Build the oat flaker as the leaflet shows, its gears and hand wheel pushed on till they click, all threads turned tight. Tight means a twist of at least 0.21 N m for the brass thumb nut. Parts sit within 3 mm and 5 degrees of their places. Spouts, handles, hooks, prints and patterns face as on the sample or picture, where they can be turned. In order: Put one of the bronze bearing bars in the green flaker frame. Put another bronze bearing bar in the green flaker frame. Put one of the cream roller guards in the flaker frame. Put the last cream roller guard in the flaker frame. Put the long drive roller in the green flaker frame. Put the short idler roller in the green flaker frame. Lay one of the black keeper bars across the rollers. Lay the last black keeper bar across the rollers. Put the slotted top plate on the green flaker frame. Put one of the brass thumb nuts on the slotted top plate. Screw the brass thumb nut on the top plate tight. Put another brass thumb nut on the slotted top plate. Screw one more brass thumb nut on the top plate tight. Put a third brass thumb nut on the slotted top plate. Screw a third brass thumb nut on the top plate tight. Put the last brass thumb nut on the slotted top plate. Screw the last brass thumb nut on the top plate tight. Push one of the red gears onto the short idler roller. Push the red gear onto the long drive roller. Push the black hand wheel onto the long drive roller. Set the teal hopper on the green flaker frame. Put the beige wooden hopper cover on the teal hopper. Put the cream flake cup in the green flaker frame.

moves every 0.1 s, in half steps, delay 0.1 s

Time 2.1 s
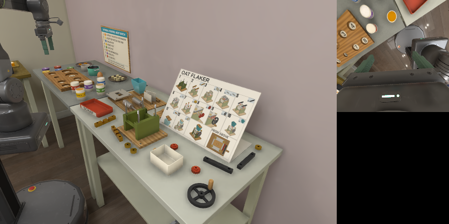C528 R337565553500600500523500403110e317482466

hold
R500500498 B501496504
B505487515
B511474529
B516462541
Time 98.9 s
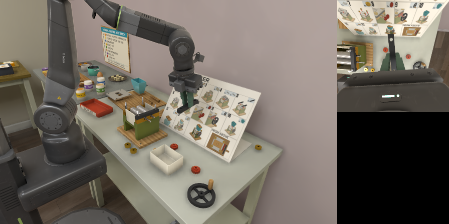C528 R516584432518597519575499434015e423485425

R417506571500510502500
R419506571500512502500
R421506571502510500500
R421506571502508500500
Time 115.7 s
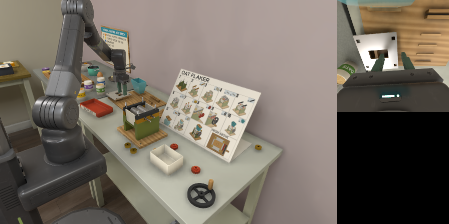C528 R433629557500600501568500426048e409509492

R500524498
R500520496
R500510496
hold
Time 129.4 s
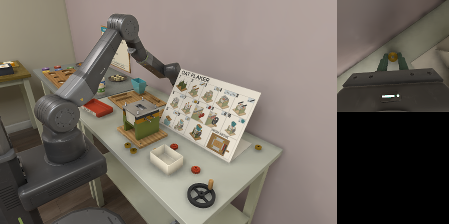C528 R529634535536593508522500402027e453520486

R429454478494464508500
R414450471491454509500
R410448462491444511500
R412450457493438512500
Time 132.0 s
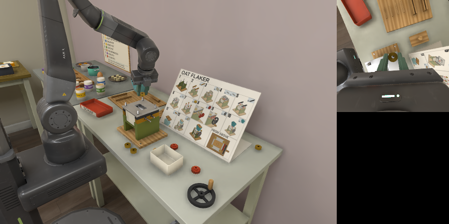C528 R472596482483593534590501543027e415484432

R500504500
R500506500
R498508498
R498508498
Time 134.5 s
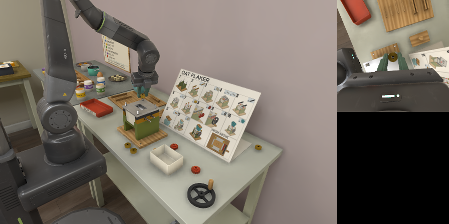C528 R472599482483593534590501543027e417484433

R500508498
R498508498500500498500
R498508498
R498498498
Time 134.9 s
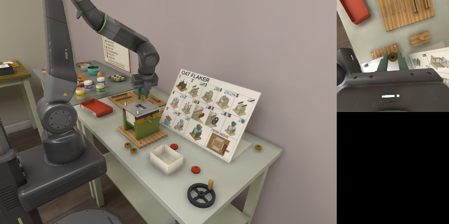C528 R472601482484593534590500543026e418484434

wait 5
R498498498500500500510
R498498498500500500507
hold
hold
hold
hold
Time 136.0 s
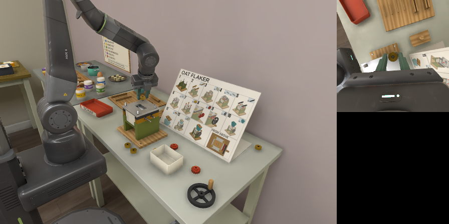C528 R472601482484593534590500543033e418484434

R500500500
R500500500498500500500
R500500500496500498500
R500500500490500493500
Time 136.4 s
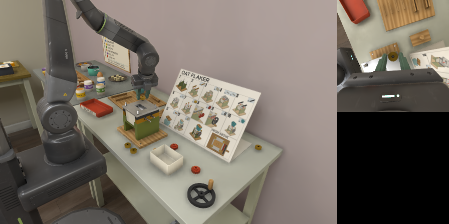C528 R472601482484593533590500543033e418484434

R500502498483500491500
R498502498475500488500
R498502498471500486500
R498502498473500486500
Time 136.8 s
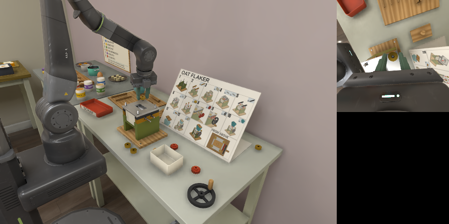C528 R472601481492598516590500543033e415484436

R500502498477500489500
R500500498481500491500
R500500498488500493500
R500500498494500496500
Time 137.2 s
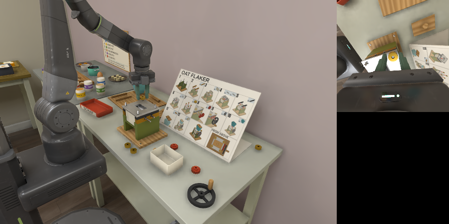C528 R472602481499600501590500543033e415484438

hold
hold
hold
R498500500500508500488
R498500500500546500500
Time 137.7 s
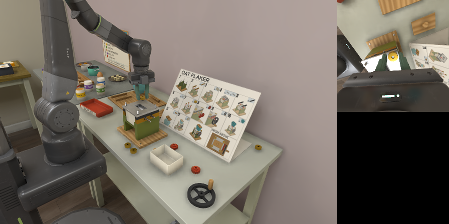C528 R472602481500600500591500541033e415484438

R500500498500586500500
R500500498500602500500
R500500498500606500500
R500500498500606500500
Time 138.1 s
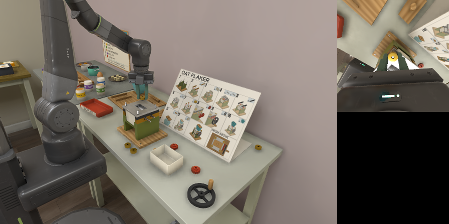C528 R472602481500600500596500471027e415484438

R500500498500606500500
R500500498500606500490
R500500498500608500500
R500500498500608500500
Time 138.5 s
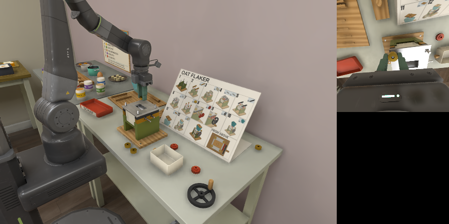C528 R472602481500600500544500410027e415484439

R500500496500606500500
R500500496500606500500
R500500496500606500500
R500500496500606500500
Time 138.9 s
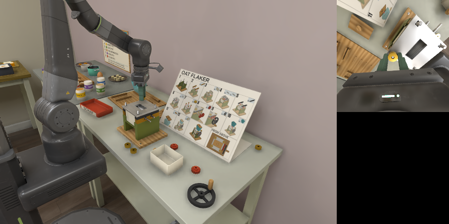C528 R472602481500600500465500406027e415484439

R500500496500606500500
R500500496500606500500
R500500496500606500500
R500500496500608500500
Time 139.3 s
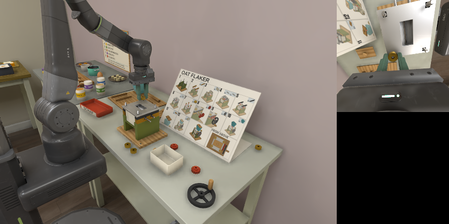C528 R472602481500600500408499460027e415484439

R500500496500608500500
R500500496500606500500
R500500496500590500510
R500500496500512500507
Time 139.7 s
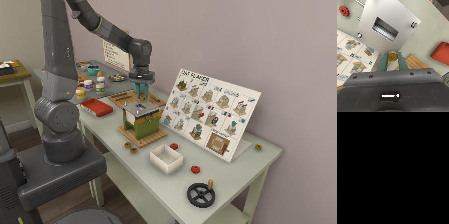C528 R472602481499600500407499536027e415484439

R498500496500428500500
R500500496500388500500
R500500496500380500500
R500500500500382500500
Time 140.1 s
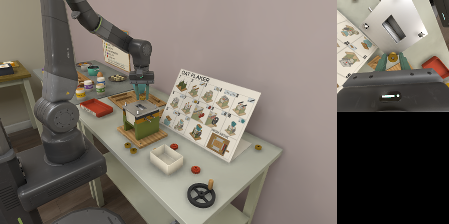C528 R473602481500600500406499467034e415484439

R498500500500382500500
R498498500500382500500
R500498500500384500500
R500500500500384500500
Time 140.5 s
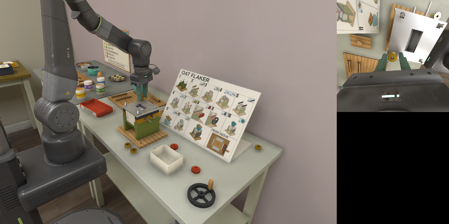C528 R472602481500600499467500406034e415484439

R500500498500382500500
R498498498500382500500
R498498498500384500500
R500500500500384500500
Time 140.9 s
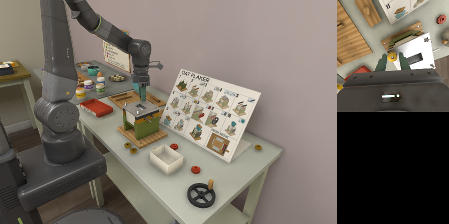C528 R472602481500600500553500415034e415484438

R500500500500382500500
R500500500500382500500
R498500498500384500500
R498498498500384500500
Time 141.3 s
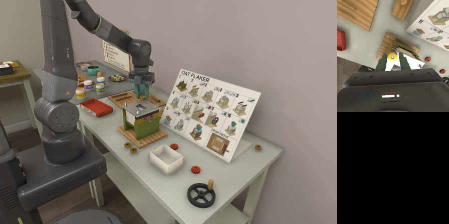C528 R472602481500600500599500488034e415484438

R500498500500382500500
R500500500500382500500
R498500500500382500500
R498500498500384500500
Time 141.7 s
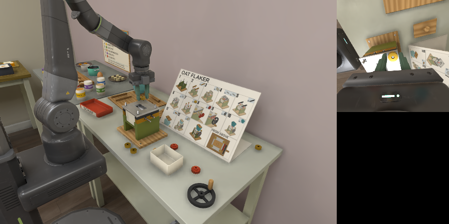C528 R472602481500600500571500571034e415484439

R500498498500384500500
R500498500500382500500
R500500500500382500500
R498500500500384500500
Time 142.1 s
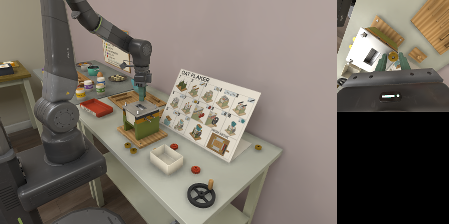C528 R472602481499600500489500599034e415485439

R498500498502400500487
R500500498502482500500
R500500500500570500500
R500498500500610500500
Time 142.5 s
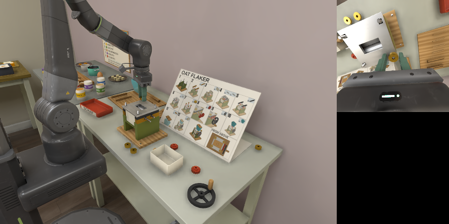C528 R472602481499600500474500597034e415484439

R500498500500616500500
R500498496500616500500
R500498496498618500500
R500498496498618500493
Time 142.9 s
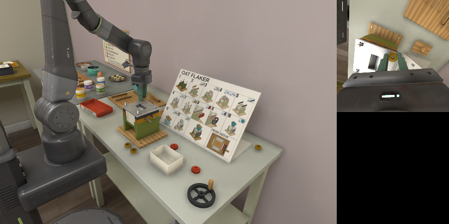C528 R472602481500600500559500581025e415484439

R500498496500618500500
R500498496500618500504
R500498496500616500500
R500498496500616500500
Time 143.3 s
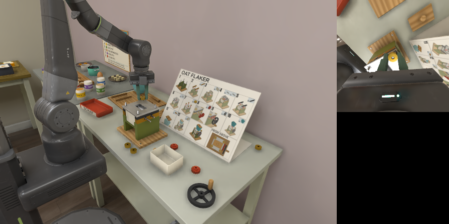C528 R472602481500600501600500504025e415484438

R500498496500618500500
R500498496500618500500
R500498496500618500500
R500498496500618500500
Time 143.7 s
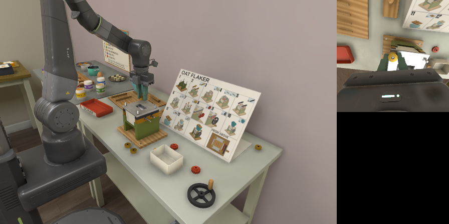C528 R472602481501600500565500424025e415484439

R500498496500616500500
R500498496500616500500
R500498496500618500500
R500498496500618500500
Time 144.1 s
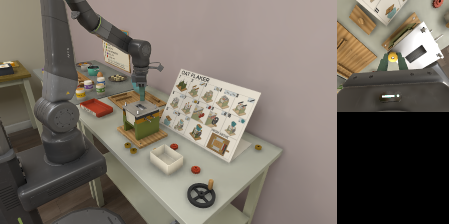C528 R472602481500600500482500402025e415484439

R500498496500618500500
R500498496500618500500
R500498496500616500500
R500498496500616500500
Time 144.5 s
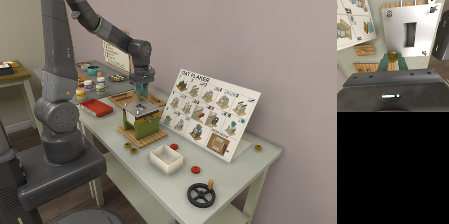C528 R472602481500600499412500453025e415485439

R500498496500618500500
R500498496500618500500
R500498496500610500500
R500498496500568500500
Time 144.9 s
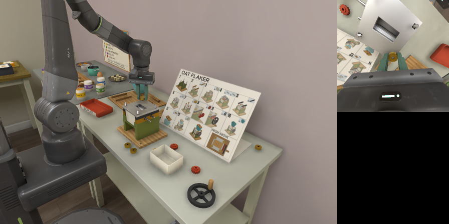C528 R472602481499600500407500537025e415485439

hold
hold
R500498496500500500500
hold
R500500498
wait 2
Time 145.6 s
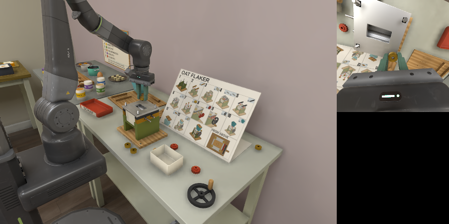C528 R472602481499600500412500547025e415485439

hold
R500500498500500500500
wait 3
R500500498500492500510
R500498498500450500508
R500498498500404500500
R500498496500386500500
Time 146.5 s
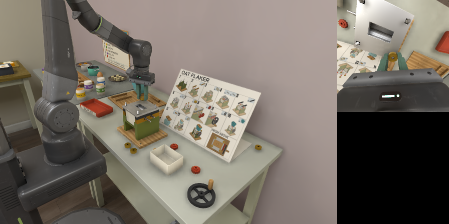C528 R472602481499600499402500522026e415485439

R498498498500382500500
R498500500500382500500
R500500500500382500500
R500500498500384500500
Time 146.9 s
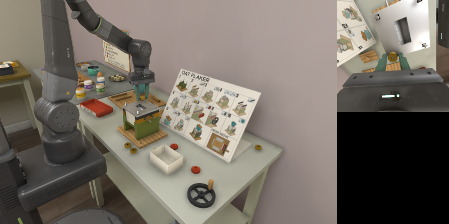C528 R472602481500600499422500437033e415485439

R500498498500384500500
R498498500500382500500
R498500500500382500500
R500500498500384500500
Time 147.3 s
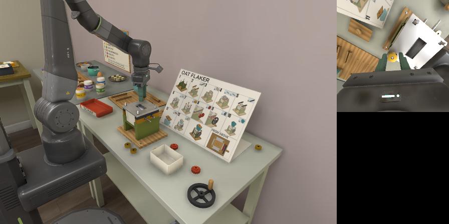C528 R472602481501600500500500400033e415484439

R500500498500384500500
R500498500500382500500
R498498500500382500500
R498500500500384500500
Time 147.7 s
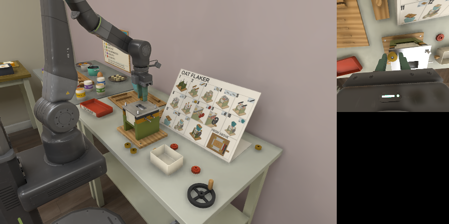C528 R473602481501600500578500438033e415484438

R500500498500384500500
R500500498500382500500
R498500500500382500500
R498498500500382500500
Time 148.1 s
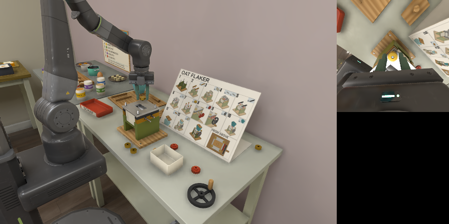C528 R472602481500600501598500522033e415484439

R500498500500382498500
R500500500500384498500
R498500498500384500500
R500498498500382500500
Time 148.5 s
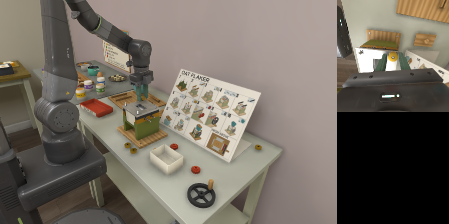C528 R472602481500600500544500590033e415484439

R500498500500382500500
R498500500500384500500
R498500500500400500488
R500500498500482500500
